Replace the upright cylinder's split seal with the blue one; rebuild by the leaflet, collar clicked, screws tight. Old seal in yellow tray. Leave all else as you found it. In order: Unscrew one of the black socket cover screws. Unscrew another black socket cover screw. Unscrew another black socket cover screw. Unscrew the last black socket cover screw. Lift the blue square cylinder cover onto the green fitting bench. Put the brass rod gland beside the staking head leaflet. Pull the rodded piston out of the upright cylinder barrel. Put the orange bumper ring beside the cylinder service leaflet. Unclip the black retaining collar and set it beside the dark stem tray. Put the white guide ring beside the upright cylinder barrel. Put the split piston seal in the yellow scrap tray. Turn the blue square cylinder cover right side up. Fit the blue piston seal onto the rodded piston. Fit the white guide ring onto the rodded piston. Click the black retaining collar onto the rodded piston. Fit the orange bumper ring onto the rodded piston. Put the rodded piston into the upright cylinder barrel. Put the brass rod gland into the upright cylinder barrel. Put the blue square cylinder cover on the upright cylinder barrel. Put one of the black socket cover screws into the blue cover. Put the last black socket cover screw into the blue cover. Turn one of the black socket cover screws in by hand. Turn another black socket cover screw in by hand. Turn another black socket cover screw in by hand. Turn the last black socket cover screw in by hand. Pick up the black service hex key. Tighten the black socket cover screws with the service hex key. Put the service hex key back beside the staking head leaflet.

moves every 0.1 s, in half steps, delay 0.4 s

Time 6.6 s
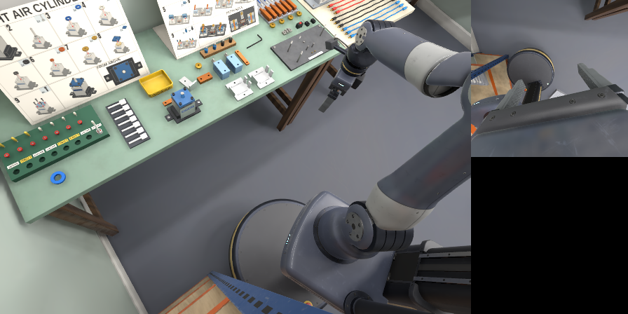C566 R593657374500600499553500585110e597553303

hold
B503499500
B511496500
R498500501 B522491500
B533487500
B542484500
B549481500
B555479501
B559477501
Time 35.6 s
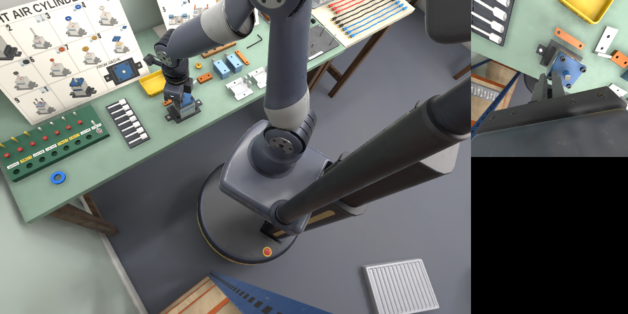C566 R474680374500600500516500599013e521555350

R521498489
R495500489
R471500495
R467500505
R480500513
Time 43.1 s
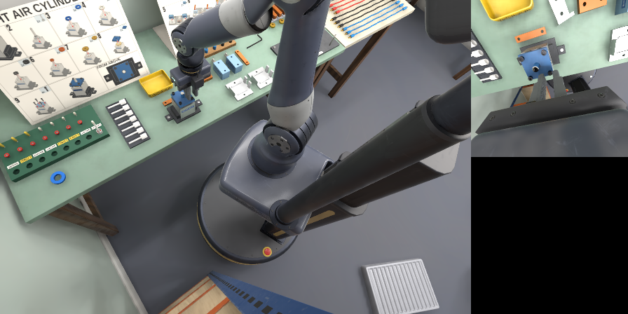C566 R485677380500600499581501559017e528552350

hold
R503500501501500502483
hold
hold
hold
R501498502500494500500
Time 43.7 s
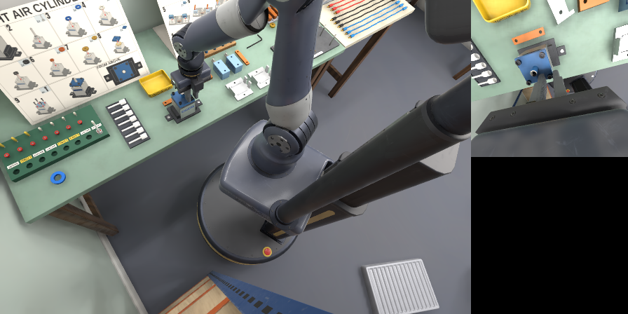C566 R485680380500600499581501558017e527553351

R501498502500458500500
R501498502500418500500
R501498502500398500500
R500498500500402500510
R500498500500440500504
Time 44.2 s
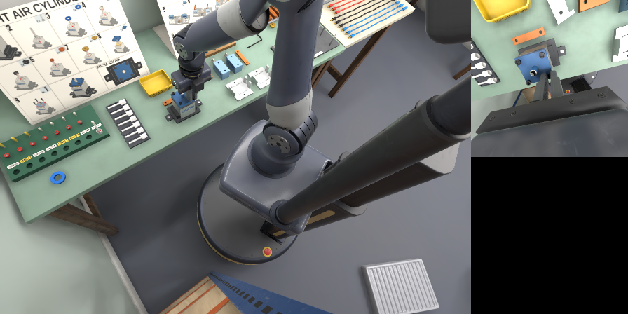C566 R485680380499600499578501563008e527553351

R500500500
R492500498503498501500
R483500496
R487500506
R500500514
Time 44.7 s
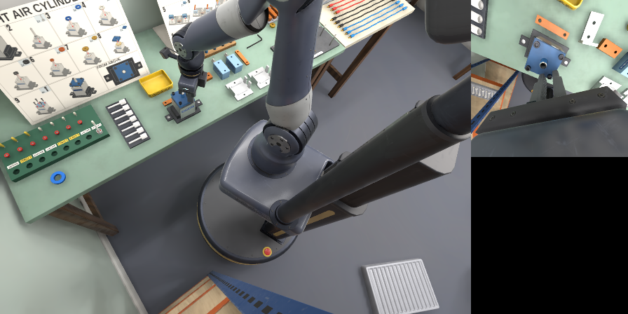C566 R485680380500600499517501599012e527553352

R523500509
R538500499
R531498492
R510498486
R483498492
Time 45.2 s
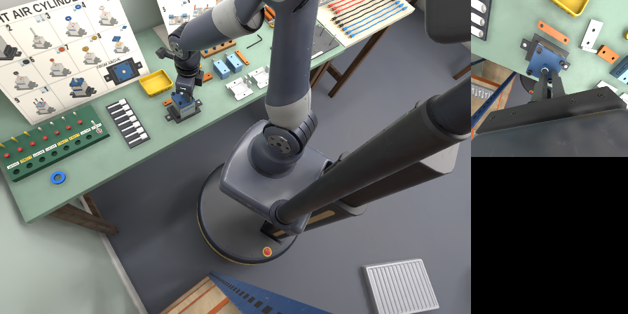C566 R483680381500600499517501599014e526553352

R465500501
R472500511
R495500515
R521500510
R538500499
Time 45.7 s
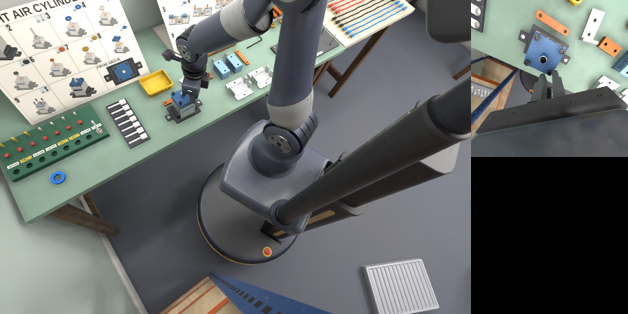C566 R485680379500600500517500599013e526553351

R531500492
R508498487
R480498491
R465500501
R473500510
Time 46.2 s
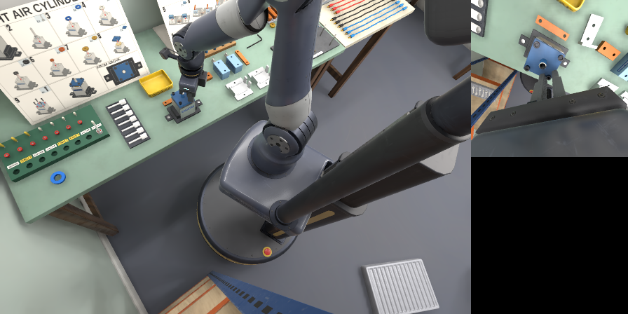C566 R487680380499600499517501599013e528553351

R494500516
R521500510
R538500499
R531498492
R508498487
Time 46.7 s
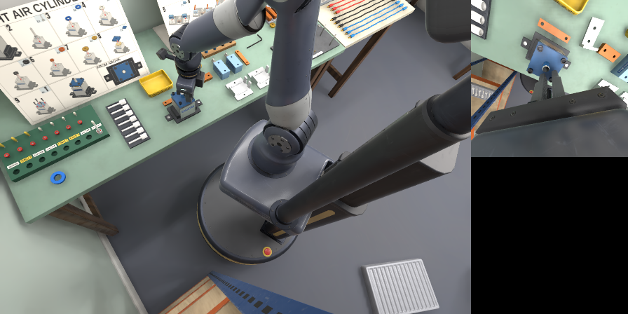C566 R483680381500600500517500599013e525554352

R483500492
R466500503
R473500510
R494500516
R521500510
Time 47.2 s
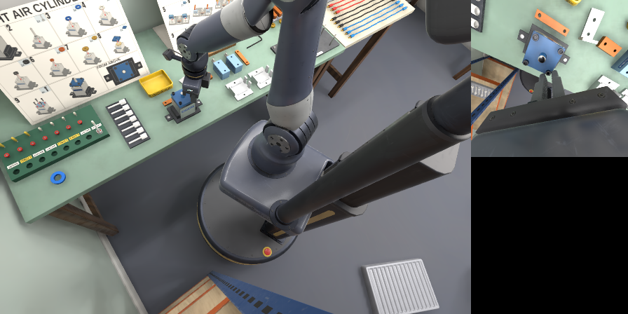C566 R487680379500600500517500599013e528553351

R538500499
R531498492
R508498487
R480500491
R465500501
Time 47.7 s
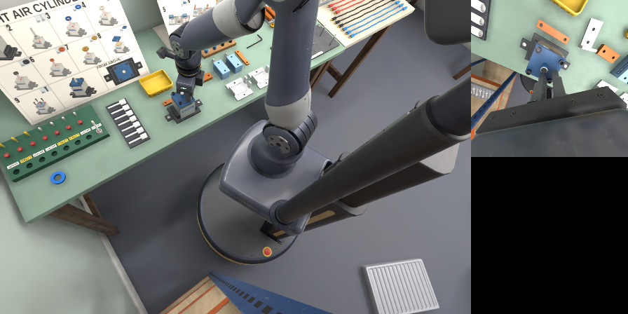C566 R485680380500600499517501598014e527553352

R473500510
R495500515
R521500510
R538500499
R531498492
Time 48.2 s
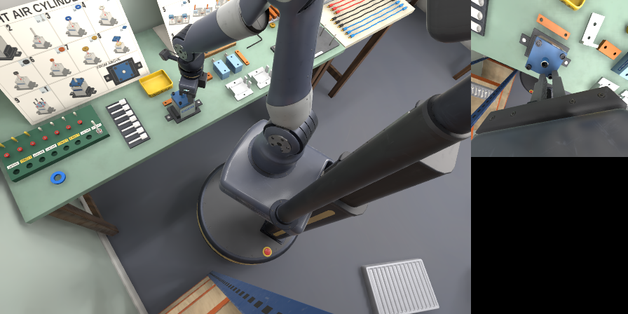C566 R483680380500600500517500599013e525553352

R508498487
R481500493
R465500501
R473500510
R495500515
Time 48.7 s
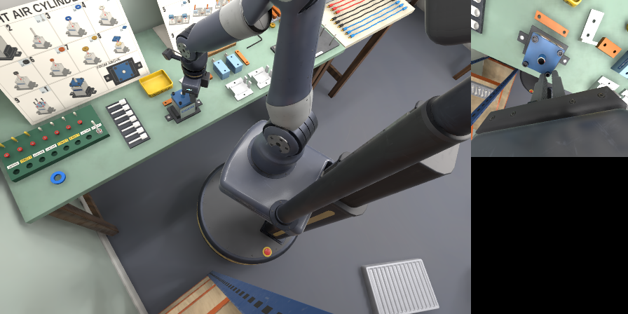C566 R488680379499600500517501598012e528552351

R521500510
R536500500
R529498493
R510498486
R483500492
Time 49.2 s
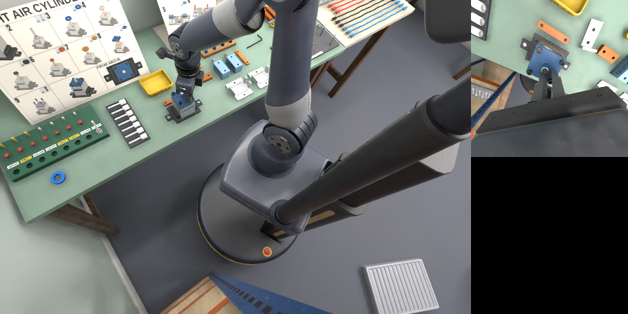C566 R483680381500600499517501598014e526553352

R466500503
R473500510
R494500516
R521500510
R538498499
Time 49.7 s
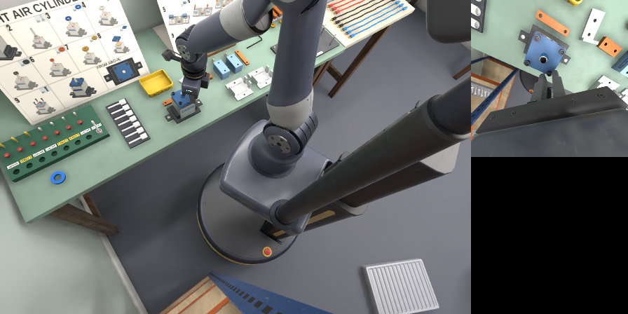C566 R485680379500600500517500599013e526553351

R531498492
R508500487
R482500490
R465500501
R476500511
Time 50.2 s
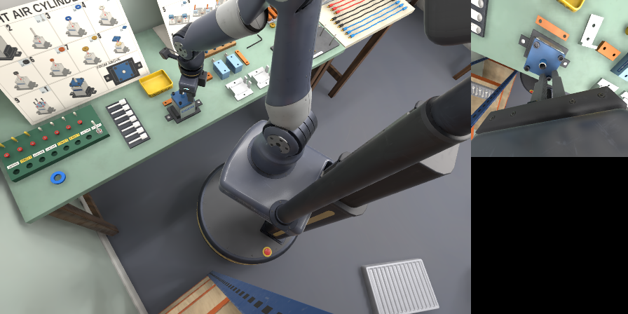C566 R487680380500600499517501598013e528552351

R498500516
R521498510
R536498500
R527496497
R507496496
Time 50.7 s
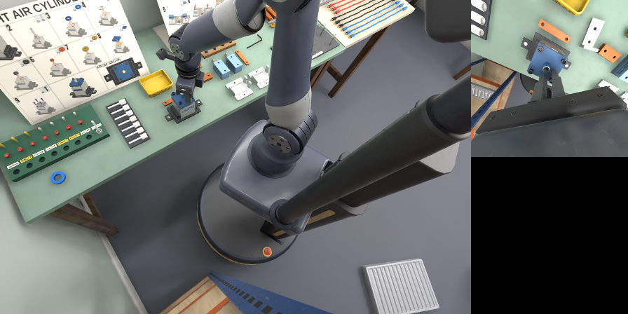C566 R483680381500600500517500599012e525554352

hold
R502498499
hold
hold
R500480500500502500500
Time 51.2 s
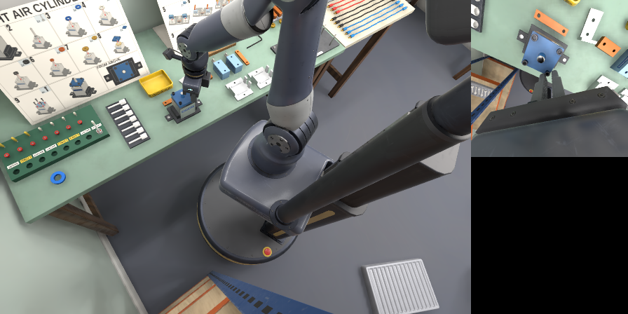C566 R487679380500600500517500599012e528552351

R496462500500510500540
R487454501500532500540
R474458505500556500540
R466474506500578500540
R464496507500586500540
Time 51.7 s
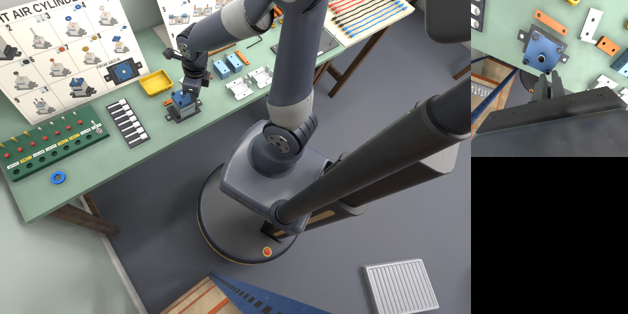C566 R487676380500600500519500598012e531551348

R472514504498566501500
R481522503498542501500
R489518502500524500500
R497510502501512502500
hold
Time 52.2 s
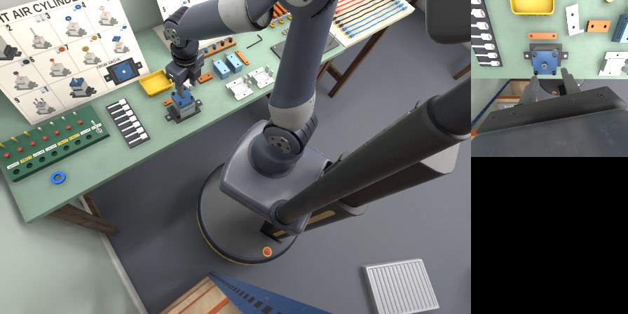C566 R479670381500600500571500570056e529552349

hold
R500500500
hold
hold
hold
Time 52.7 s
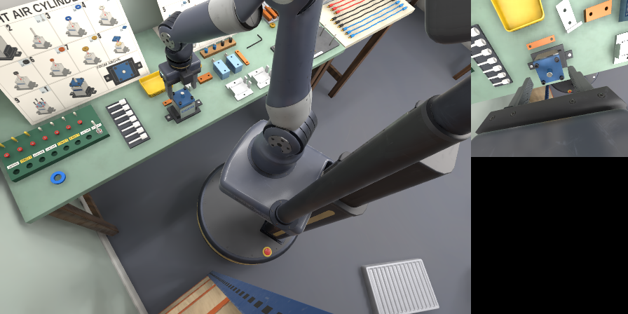C566 R477674381499600500582500558074e527553350

R503516501
R503532501499500498500
R503540501
R502536499
R502522499
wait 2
